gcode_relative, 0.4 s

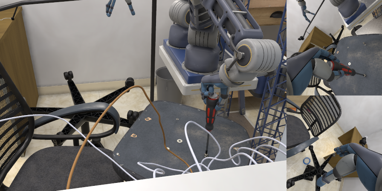R 521 8 951, 0 0 -100, 100 0 0, 81, tips 13 -10 103, 18 89 104, 3 90 105, -11 90 102. L 337 579 854, 2 -4 -100, -36 93 -4, 21, tips 12 -20 104, 19 -52 105, 5 -55 105, -8 -36 47. Camera 651 1224 1289, -16 -84 -51, -98 18 1

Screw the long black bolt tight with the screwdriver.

T1 G91 G1 X0.0 Y0.1 Z0.0
T2 G91 G1 X2.1 Y0.9 Z0.5 A0.0 B-0.1 C48.4 S5.9
T2 M100 (thumb) 1.6 0.1 -0.6
